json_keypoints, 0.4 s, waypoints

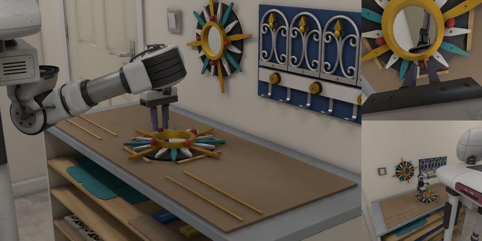R 634 130 57, 1 -2 -100, -99 -15 -1, 25. Base. Camera 9 -1401 569, 40 87 -29, 91 -42 -3
{"arm": {"points": [632.8, 131.7, 176.9, 656.4, 133.3, 57.1, 611.5, 126.3, 56.8]}, "base": [0.0, 0.0, 0.000]}

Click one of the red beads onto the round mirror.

{"arm": {"points": [633.6, 131.3, 185.7, 657.4, 132.9, 65.9, 612.5, 125.9, 65.5]}, "base": [0.1, -0.1, -0.001]}
